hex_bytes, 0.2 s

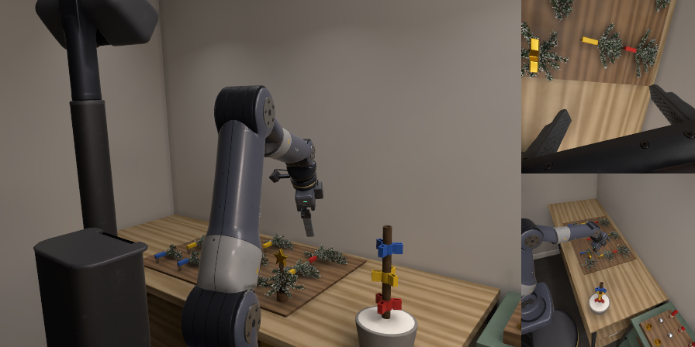R 129 353 1213, 17 89 42, 14 -45 88, 110. Base. Camera 590, -1 18 98, 100 4 0

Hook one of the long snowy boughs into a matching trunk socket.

8788DD9838337F3552000800800800
